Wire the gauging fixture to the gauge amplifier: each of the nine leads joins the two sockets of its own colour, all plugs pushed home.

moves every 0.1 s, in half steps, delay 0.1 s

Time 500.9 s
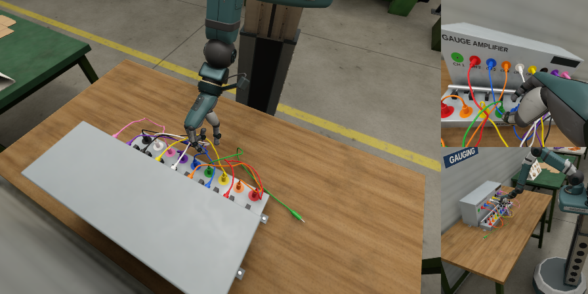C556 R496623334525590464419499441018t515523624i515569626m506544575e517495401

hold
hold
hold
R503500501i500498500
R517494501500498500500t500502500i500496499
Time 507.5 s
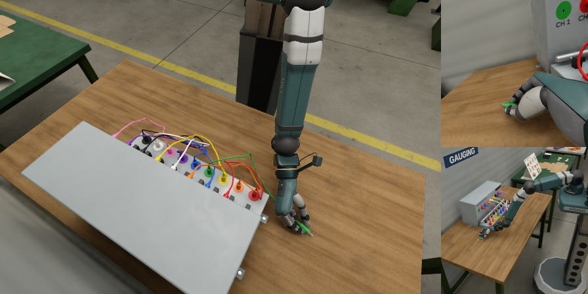C556 R562655289557556440428500431000t516535624i516558625m507544569e550553385

R490454516t500508498i501493498m500500497
R489448518500502500500t500506498i500494498m500500497
R488444521501502497500t500507498i500493498m500501498
R488442521502504493500t501509497i501491497m500501498
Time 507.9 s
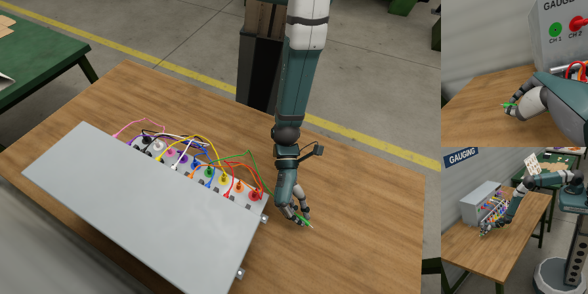C556 R559646292557556439427500432001t516535625i516558625m507544565e549542384

R488444521503506491500t501510497i501490497
R487444519505510484500t502512496i502489496
R488446516508514479500t501510497i501490497m500500499
R488448514509516474500t501507498i501494498
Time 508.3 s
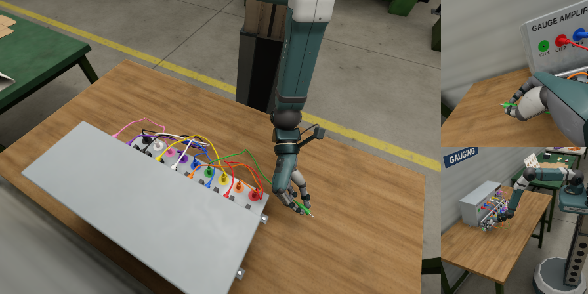C556 R556634296558552437423509436001t516536624i516558625m507545564e547528384

R487448511509516474500m500500501
R485450507509518474500
R485450505510518472500t501506498i501493498
R483452505510520472500
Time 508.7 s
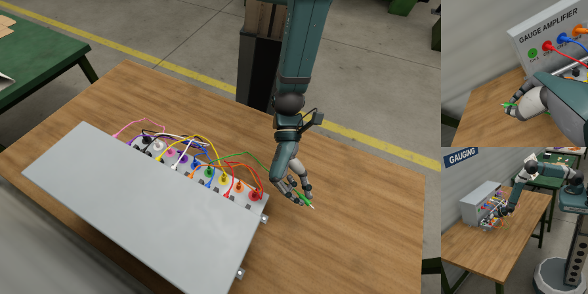C556 R554623298559545433420527447001t516536624i516559626m507545564e546516386

R482450504508520472500
R482452504509520474500
R482454504509520474500
R480460504509522474500
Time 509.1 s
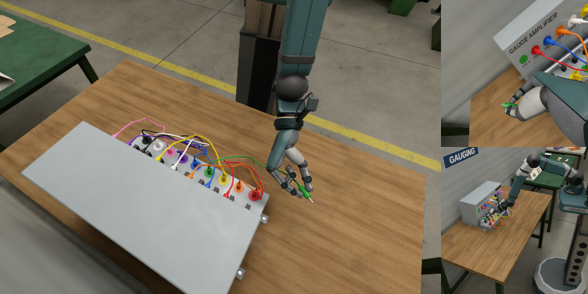C556 R550613299557538427420546461001t516535624i516558626m507545564e545505390

R475468506509522474500
R464478507509524474500
R457488509509526474500
R453494511507528475500
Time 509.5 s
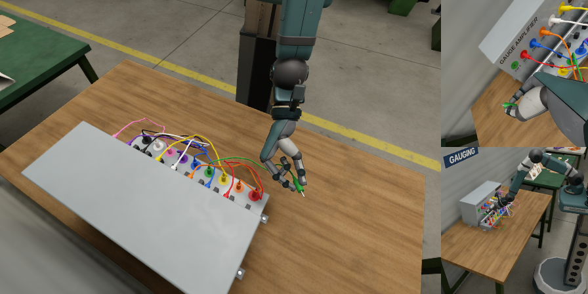C556 R544607300551533420425562478001t516535624i516558626m507545564e543498393

R451500511507528477500
R449500510507528477500
R448502508507530477500
R452504507507530475500
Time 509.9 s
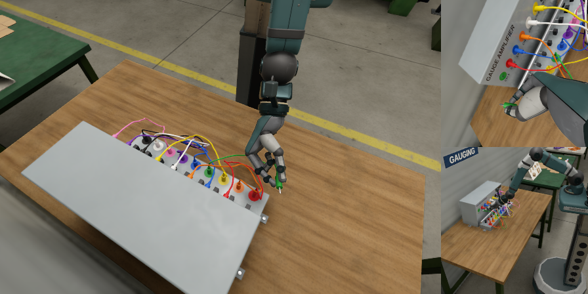C556 R533606302539529413435576496001t516535624i516558626m507545564e540495394

R454510502507530477500
R462518493507528477500
R466530486506526479500
R474536479505522482500
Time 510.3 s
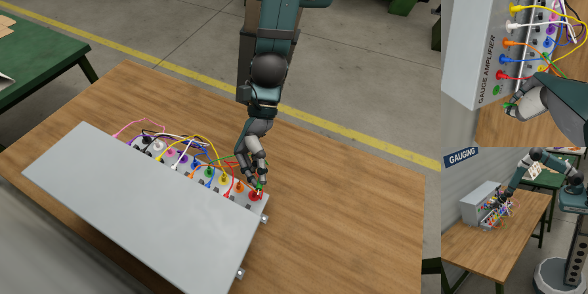C556 R524609301525528407449585512001t516535624i516558626m507545564e536496394

R481540474504518486500
R486534477503512491500
R491524484503506495500
R493512492
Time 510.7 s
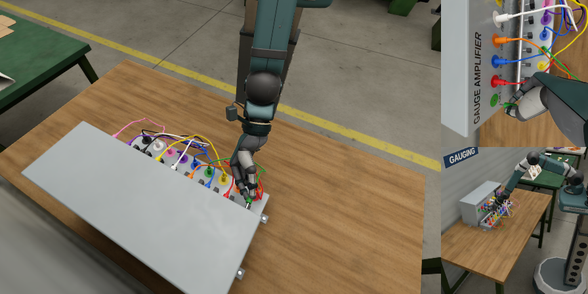C556 R520617296518528406459589519001t516535624i516558626m507545564e535504391

R497504497500502500500
hold
hold
hold
R496500493500506494500
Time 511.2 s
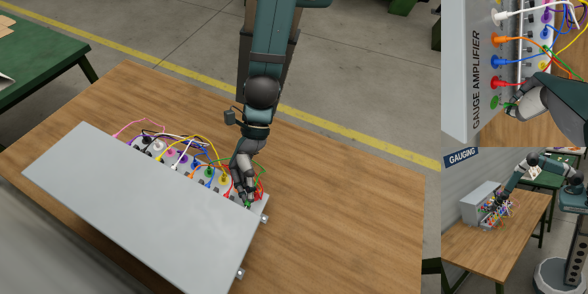C556 R520618296517528406460590520001t516535624i516558626m507545564e534506390

R493502485503512489500
R493502483503510491500
R494500487
R495500491
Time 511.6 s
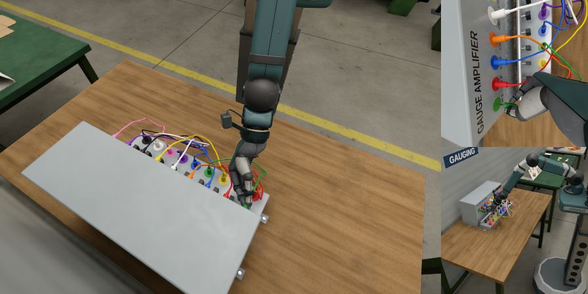C556 R519618293513529405466591523001t516535624i516558626m507545564e534507390

R496500493t500506498m500499501
hold
Rt500507498
hold
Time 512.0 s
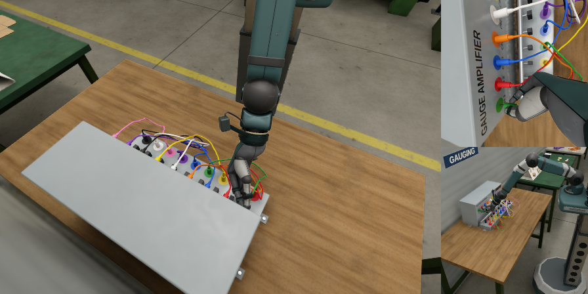C556 R518618292512529405466591523001t515535624i516558626m507544565e534508389

Rt501508498i502492497
Rt501510497i502489496m500501499
Rt502515495i503484494
Rt502518494i503482493m500501498
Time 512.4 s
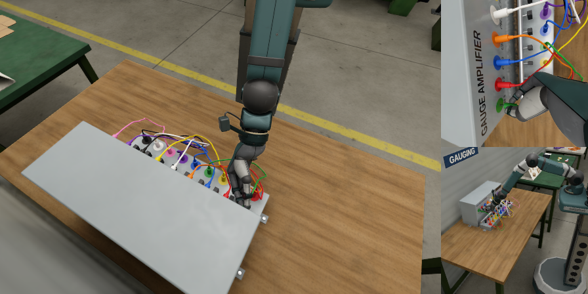C556 R518618292512529405466591523000t515536624i516558625m507544565e534508389

R498498494500500500500t502519494i503482493
R496498489i502482493
R493496485
R493494485498500501500
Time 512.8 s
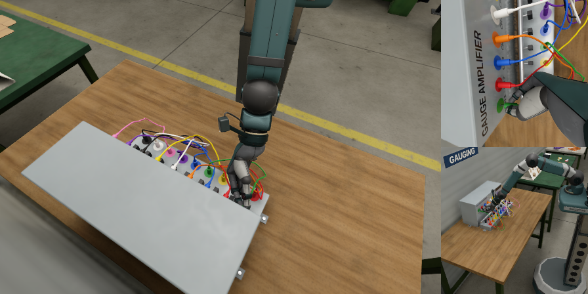C556 R518618292512529405466591524000t514537624i517558626m507545563e534509389

R496496487
R498496486
hold
hold
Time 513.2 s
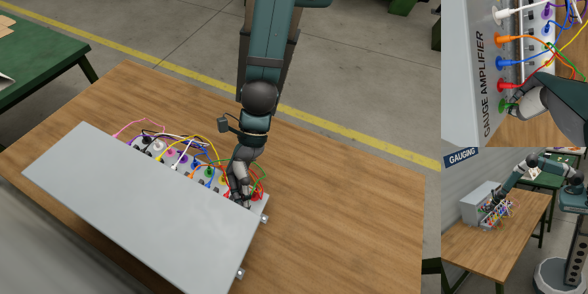C556 R517618291512529405466591524000t512538624i516559626m507545563e533509389

Rt505519492i504478491
R500494485
hold
R500496487
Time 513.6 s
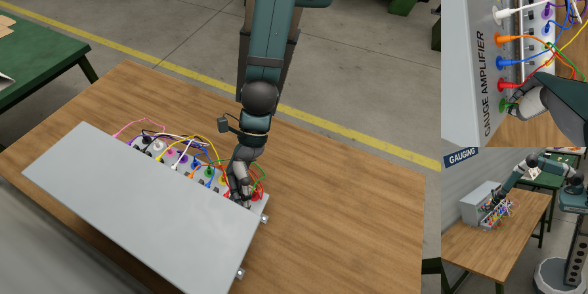C556 R517618291512529405466591524000t513538624i517559626m507545563e534509389

hold
hold
R503500497492504496500t504519493
R507502502487510492500t503513495i501483493m500499502
R509504503484512488500t502503499i500494498m499500506
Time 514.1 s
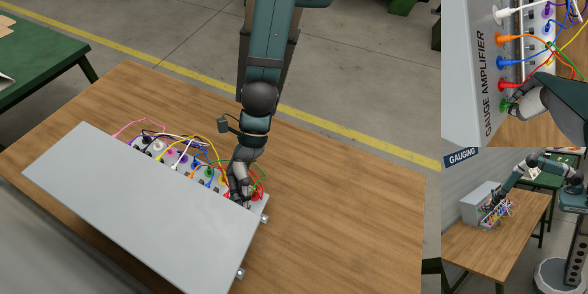C556 R517618291511527404468592523000t514538624i517559626m507545563e534509389

R512506505484512488500t501496501i499501500m500497507
R513506507484512488500t501496500i500502500m500499508
R513506507484510488500t500497500i500502500m500500505
R510504505489506493500m499501503
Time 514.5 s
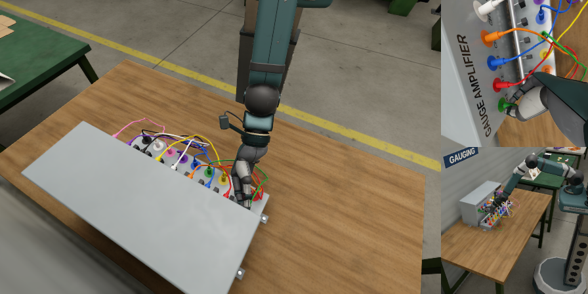C556 R518618291503515401477596514002t515534625i516560626m507543571e535510389

Rm500501502
Rm500500501
Rt500505500i500494500
hold
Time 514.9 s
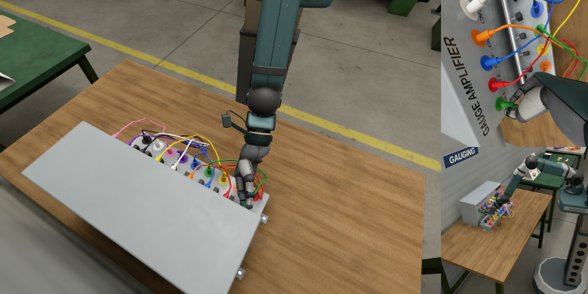C556 R520618292501511401480597510005t515533624i516561626m506544574e535511388

Rt500505500i500497500
Rt500506498i501491497
Rt502519493i504479491m500500497
Rt503529486i506469484
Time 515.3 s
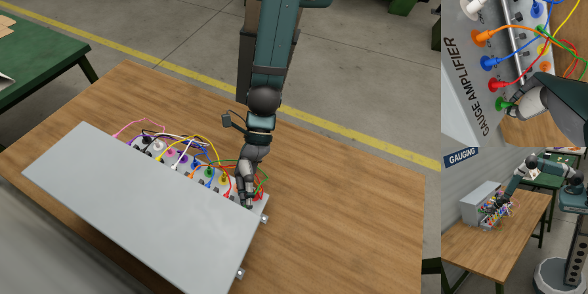C556 R520618292501511401480597510002t515535625i515559626m506544574e535511388

Rt504532484i507468482m500500497
R497498499t504533484i506467482m500500497
R494496495500502500500m500500497
R491492490m500500497
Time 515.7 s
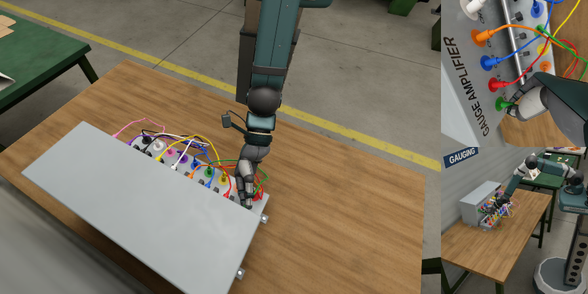C556 R519618292501511401480597511000t515536624i516557626m506544571e535511388

R489490485m500500497
R488490481
R488490481m500500497
R489490478
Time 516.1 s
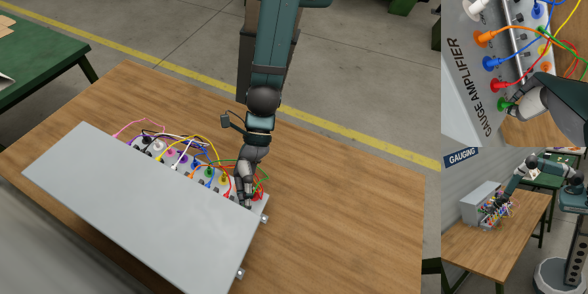C556 R519618291501512401480597512000t514536624i516558626m507544567e535511388

R490490476m500500497
R492492473
R493494477
Rt506531485m500501499
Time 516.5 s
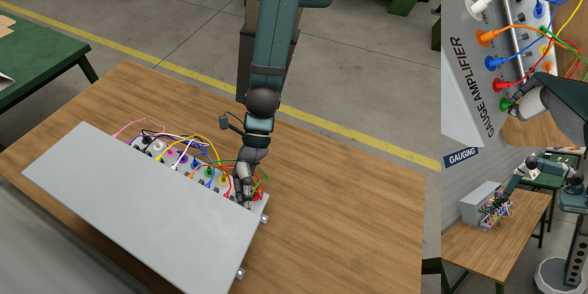C556 R518618290500513401481597512000t514537624i516558626m507544564e535512388

R493494479
hold
hold
hold
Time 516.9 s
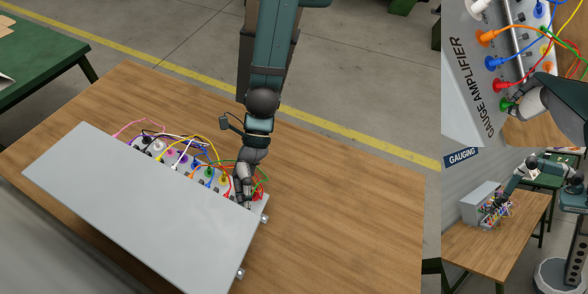C556 R518618290500512401481597512000t514537624i516558626m507545563e535512388

R497496490t505527488i506471486
R499500498t502512496i502487496
R500500500t500499500i500501500
R498498501t500498500i500503500
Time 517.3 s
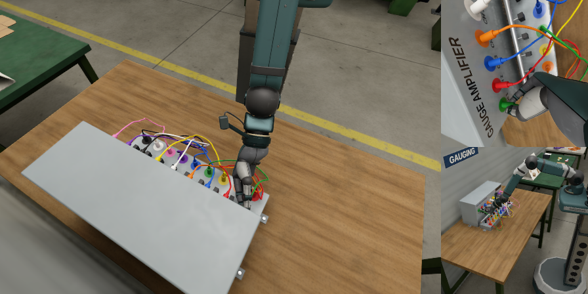C556 R518618290500512401481597511000t514536624i516558626m507545563e535512388

R496498508t500496500i500504500
R495496518500502500500t500499500i500500499m500500502
R493494532t500495500i499504500
R495488544500502500500t501492500i500507499m500501504
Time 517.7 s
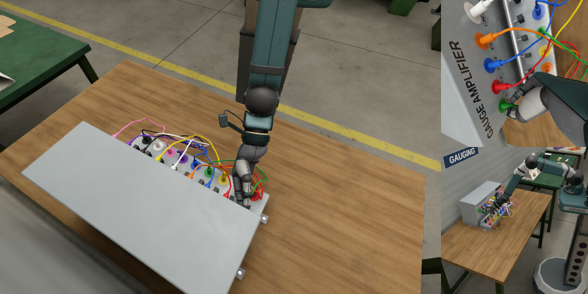C556 R517618292500511401480597511005t514533624i516562626m507545563e534510389

R502478554i500507500m500499506
R510468560m500500504
R513468555
R511474543m500499504
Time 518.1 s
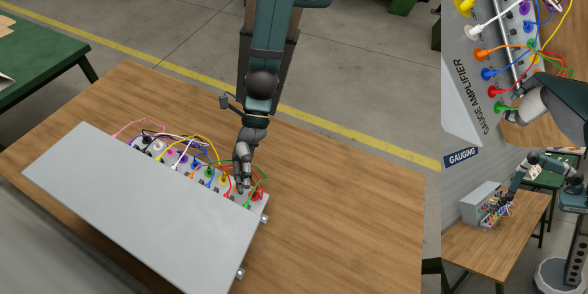C556 R518613302499511401481597511016t515526624i515569625m507544569e534502392

R507486523
R502494508500500500500m499499504
hold
hold
